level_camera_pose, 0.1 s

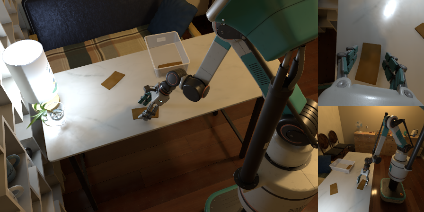R -106 1147 943, -61 79 -4, -7 0 100, 83. Camera 1926, -2 77 64, 100 3 0
R473787486439579496493500600083

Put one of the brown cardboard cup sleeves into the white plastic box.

R473788486439579496493500600083
